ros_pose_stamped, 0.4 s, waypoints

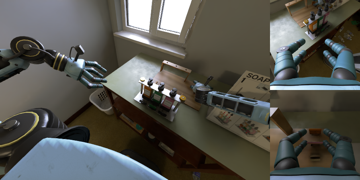R 704 -186 60, 87 -17 -47, -19 -98 0, 41, tips 18 -29 131, 19 29 131, -19 30 131, -19 -30 131. L 329 302 251, 48 -60 -64, -78 -62 1, 49, tips 18 33 131, 19 -32 131, -19 -33 131, -19 33 131. Base. Camera 122 35 533, 57 28 -77, 44 -90 0
right_pose: {position: {x: 0.7036, y: -0.1860, z: 0.0600}, orientation: {x: 0.854, y: -0.082, z: 0.511, w: 0.047}}
right_gripper: {position: 0.0414}
right_thumb: {thumb_x: 0.0185, thumb_y: -0.0287, thumb_z: 0.1313}
right_index: {index_x: 0.0186, index_y: 0.0289, index_z: 0.1311}
right_middle: {middle_x: -0.0186, middle_y: 0.0297, middle_z: 0.1313}
right_ring: {ring_x: -0.0186, ring_y: -0.0301, ring_z: 0.1314}
left_pose: {position: {x: 0.3290, y: 0.3017, z: 0.2513}, orientation: {x: 0.817, y: -0.391, z: 0.381, w: 0.187}}
left_gripper: {position: 0.0495}
left_thumb: {thumb_x: 0.0183, thumb_y: 0.0333, thumb_z: 0.1307}
left_index: {index_x: 0.0186, index_y: -0.0324, index_z: 0.1308}
left_middle: {middle_x: -0.0186, middle_y: -0.0330, middle_z: 0.1310}
left_ring: {ring_x: -0.0186, ring_y: 0.0328, ring_z: 0.1307}
base: {forward: 0.0000, left: 0.0000, turn_left: 0.000}

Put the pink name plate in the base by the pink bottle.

right_pose: {position: {x: 0.6055, y: -0.2071, z: 0.1873}, orientation: {x: 0.869, y: -0.081, z: 0.486, w: 0.044}}
right_gripper: {position: 0.0418}
right_thumb: {thumb_x: 0.0185, thumb_y: -0.0288, thumb_z: 0.1315}
right_index: {index_x: 0.0186, index_y: 0.0293, index_z: 0.1306}
right_middle: {middle_x: -0.0186, middle_y: 0.0256, middle_z: 0.1305}
right_ring: {ring_x: -0.0186, ring_y: -0.0259, ring_z: 0.1306}
left_pose: {position: {x: 0.3285, y: 0.3016, z: 0.2515}, orientation: {x: 0.817, y: -0.392, z: 0.381, w: 0.187}}
left_gripper: {position: 0.0502}
left_thumb: {thumb_x: 0.0182, thumb_y: 0.0329, thumb_z: 0.1301}
left_index: {index_x: 0.0186, index_y: -0.0336, index_z: 0.1301}
left_middle: {middle_x: -0.0186, middle_y: -0.0336, middle_z: 0.1311}
left_ring: {ring_x: -0.0186, ring_y: 0.0330, ring_z: 0.1306}
base: {forward: 0.0001, left: 0.0000, turn_left: 0.000}
